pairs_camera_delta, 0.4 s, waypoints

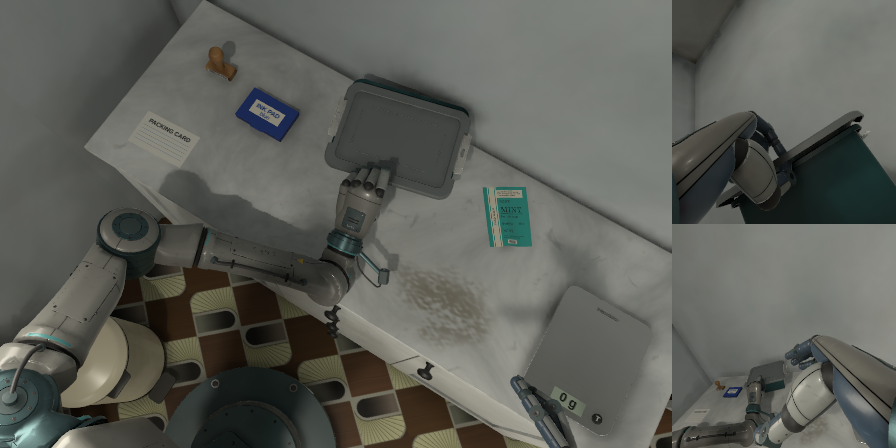R 160 214 566, -59 -42 69, 64 -76 9, 93, tips 15 -10 122, 21 103 119, 4 105 123, -13 105 119, -28 101 98. L 91 -96 964, 41 -74 53, -9 55 83, 0, tips 18 -38 106, 20 -52 101, 7 -33 70, -8 -29 65, -16 -31 56. Camera 1010, 0 -28 -96

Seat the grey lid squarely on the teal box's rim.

R: position x=+0 y=+0 z=+0 | L: position x=+0 y=+2 z=+6 thumb thumb_x=+3 thumb_y=-22 thumb_z=-20 index index_x=+4 index_y=+16 index_z=-15 middle middle_x=+0 middle_y=+0 middle_z=+1 ring ring_x=+0 ring_y=+0 ring_z=-1 little little_x=+0 little_y=+0 little_z=+1
